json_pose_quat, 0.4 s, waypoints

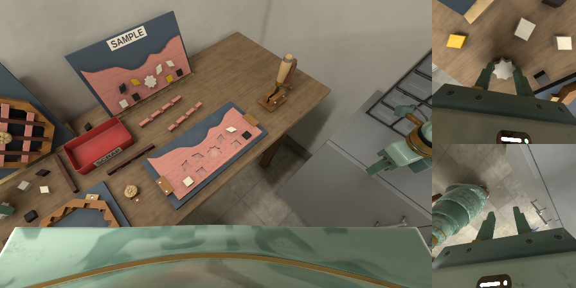R 302 -431 113, -1 0 -100, 30 -95 -1, 38. L 215 612 22, 0 0 -100, -14 -99 0, 43. Base. Head 0 60. Camera 105 0 586, 50 0 -87, 0 -100 0
{"right": {"position": [0.302, -0.431, 0.113], "rotation": [0.002, -0.988, -0.153, 0.007], "gripper": 0.038}, "left": {"position": [0.215, 0.612, 0.022], "rotation": [0.002, 0.998, -0.069, 0.000], "gripper": 0.043}, "base": [0.000, 0.000, 0.000], "head": [0.000, 1.051]}

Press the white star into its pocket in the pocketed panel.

{"right": {"rotation": [0.003, -0.989, -0.148, 0.006]}, "left": {"position": [0.227, 0.569, 0.078], "rotation": [-0.003, 0.998, -0.069, 0.005], "gripper": 0.033}, "base": [0.000, 0.000, -0.001]}
